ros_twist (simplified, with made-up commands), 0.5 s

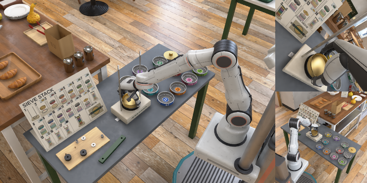R 645 90 90, -3 -17 -98, 98 -20 0, 99, tips 22 5 177, 34 125 178, 9 126 178, -14 61 79, -31 59 72. Base. Camera 7 1006 1303, 38 -59 -72, -84 -54 0

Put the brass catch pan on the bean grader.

twist: {linear: {x: 0.001, y: -0.001, z: -0.022}, angular: {x: 0.00, y: 0.00, z: 0.00}}
gripper: {position: 0.084}
thumb: {thumb_x: 0.000, thumb_y: 0.000, thumb_z: 0.000}
index: {index_x: 0.000, index_y: 0.000, index_z: 0.000}
middle: {middle_x: 0.000, middle_y: 0.000, middle_z: 0.000}
ring: {ring_x: 0.000, ring_y: 0.000, ring_z: 0.000}
little: {little_x: 0.000, little_y: 0.000, little_z: 0.000}
cmd_vel: {linear: {x: 0.000, y: 0.000}, angular: {z: 0.000}}
